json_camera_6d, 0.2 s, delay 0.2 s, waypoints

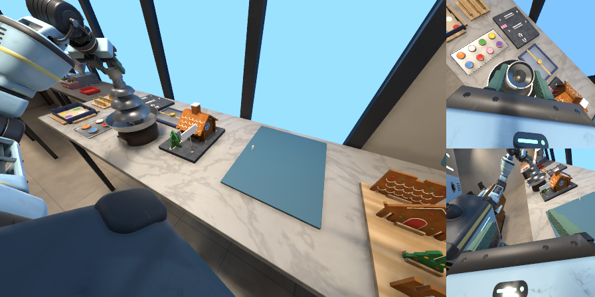R 293 36 152, -90 -12 43, 44 -33 84, 110. L -414 -296 561, -9 11 99, 99 -8 10, 52. Base. Camera 437, 0 -77 -64
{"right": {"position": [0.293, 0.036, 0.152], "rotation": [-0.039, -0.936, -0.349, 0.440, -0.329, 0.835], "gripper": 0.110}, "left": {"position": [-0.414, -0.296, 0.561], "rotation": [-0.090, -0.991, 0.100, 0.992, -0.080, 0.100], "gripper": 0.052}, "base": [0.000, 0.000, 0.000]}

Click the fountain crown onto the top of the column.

{"right": {"position": [0.293, 0.036, 0.151], "rotation": [-0.039, -0.936, -0.349, 0.440, -0.329, 0.835], "gripper": 0.110}, "left": {"position": [-0.414, -0.288, 0.568], "rotation": [-0.090, -0.991, 0.099, 0.992, -0.080, 0.100], "gripper": 0.042}, "base": [0.000, 0.000, 0.000]}
